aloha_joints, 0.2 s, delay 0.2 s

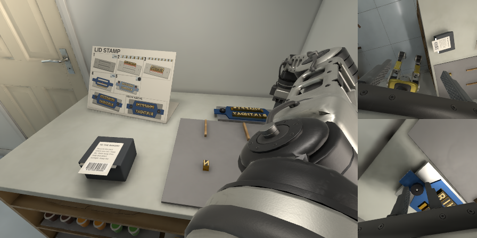R joints 44 99 -89 29 -47 76 -72, 88 -797 900, 0 0 -100, 6 100 0, 34. L joints 150 -12 -130 45 -16 106 -135, 402 -42 1276, 0 0 -100, 0 -100 0, 110. Torso joints 389. Base. Head -55 35. Camera 91 -72 1279, 47 -67 -58, -82 -58 0
[2.619, -0.211, -2.271, 0.779, -0.279, 1.853, -2.363, 1.00, 0.766, 1.734, -1.549, 0.509, -0.813, 1.329, -1.257, 0.31, 0.389, 0.000, 0.000, 0.000, -0.953, 0.615]

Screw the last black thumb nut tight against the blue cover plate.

[2.618, -0.214, -2.271, 0.769, -0.279, 1.860, -2.364, 1.00, 0.898, 1.722, -1.590, 0.482, -0.901, 1.361, -2.174, 0.31, 0.387, 0.000, 0.000, 0.000, -0.953, 0.615]
